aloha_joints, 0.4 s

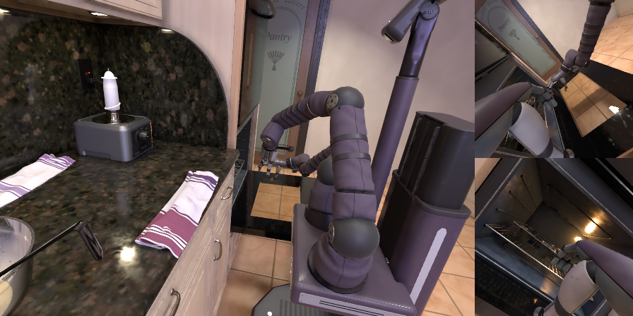R joints -60 -59 -129 96 -128 -40 32, 344 -717 54, 57 0 -82, 82 0 57, 84, tips 15 -7 139, 21 92 140, 4 92 140, -13 92 136, -28 95 121. L joints -84 50 -27 91 61 30 -73, 312 -375 251, 7 -14 -99, 1 99 -14, 84, tips 15 7 139, 24 -92 141, 6 -91 140, -9 -32 70, -23 -31 63. Torso joints 347. Camera 261 774 748, 17 -91 -37, -98 -21 7
[-1.467, 0.866, -0.473, 1.594, 1.070, 0.522, -1.283, 0.73, 0.015, 0.007, 0.139, 0.024, -0.092, 0.141, 0.006, -0.091, 0.140, -0.009, -0.032, 0.070, -0.023, -0.031, 0.063, -1.054, -1.025, -2.244, 1.683, -2.229, -0.698, 0.565, 0.73, 0.015, -0.007, 0.139, 0.021, 0.092, 0.140, 0.004, 0.092, 0.140, -0.013, 0.092, 0.136, -0.028, 0.095, 0.121, 0.347]

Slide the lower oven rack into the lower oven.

done
